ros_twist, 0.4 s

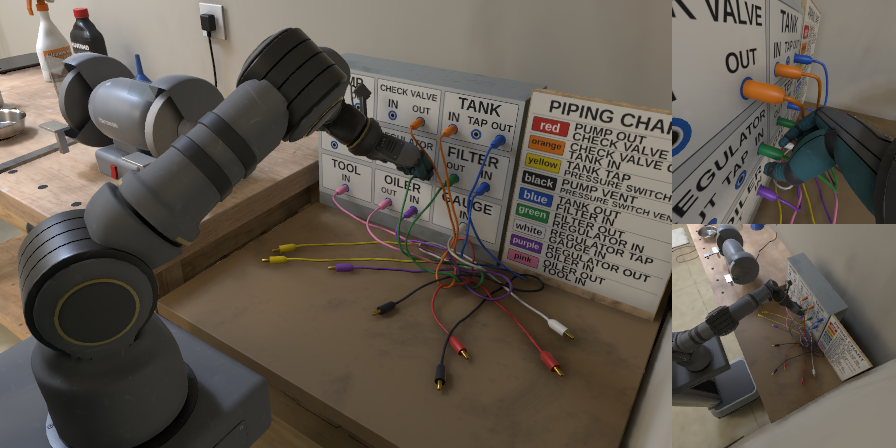R 650 -17 148, 65 -2 -76, -3 -100 0, 16, tips 13 20 104, 12 59 105, 5 36 60. Base. Camera -119 -407 550, 69 51 -51, 59 -81 -1

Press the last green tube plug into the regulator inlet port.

twist: {linear: {x: -0.007, y: 0.001, z: 0.014}, angular: {x: 0.00, y: 0.00, z: 0.00}}
gripper: {position: 0.017}
thumb: {thumb_x: 0.000, thumb_y: 0.000, thumb_z: 0.000}
index: {index_x: 0.000, index_y: -0.003, index_z: 0.000}
middle: {middle_x: 0.000, middle_y: 0.000, middle_z: 0.003}
cmd_vel: {linear: {x: 0.000, y: 0.000}, angular: {z: 0.000}}
